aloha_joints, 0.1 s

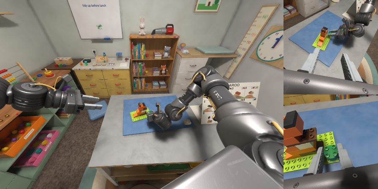R joints 92 39 -146 123 7 -74 -54, 545 -285 829, 81 -7 -58, -8 -100 0, 30. L joints 81 36 -60 116 -60 6 -88, 502 33 1096, 12 -81 -57, -99 -16 1, 50. Torso joints 700. Base. Camera 128 -35 1411, 71 -30 -64, -39 -92 0
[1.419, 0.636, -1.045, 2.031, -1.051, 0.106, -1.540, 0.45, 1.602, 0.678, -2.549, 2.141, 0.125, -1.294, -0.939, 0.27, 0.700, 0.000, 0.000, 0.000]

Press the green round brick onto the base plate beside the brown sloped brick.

[1.418, 0.636, -1.046, 2.030, -1.050, 0.104, -1.541, 0.45, 1.582, 0.679, -2.568, 2.132, 0.263, -1.289, -1.060, 0.18, 0.700, 0.000, 0.000, 0.000]
